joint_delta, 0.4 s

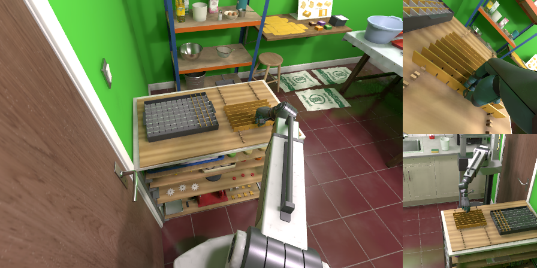R joints 30 82 84 28 -50 -45, 658 -254 931, 6 0 -100, 100 6 7, 0, tips 15 41 122, 24 55 121, 6 54 123, -8 30 73, -17 31 65. Torso joints 698. Base. Head -10 50. Camera 29 157 1673, 63 -11 -77, -17 -99 0

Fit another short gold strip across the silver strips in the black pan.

R500538496486466522500t502517493i499492498m500491496r500498494l501500495 B500500500
